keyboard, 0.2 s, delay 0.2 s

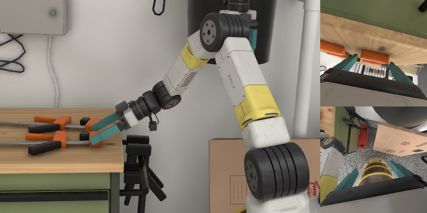R 240 290 1631, 0 100 0, 85 0 52, 110. L -194 544 1610, -86 50 -8, 9 0 -100, 110. Camera 1566, 1 27 96, 100 -3 0

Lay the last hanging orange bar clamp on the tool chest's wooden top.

L> d21 r31 w1
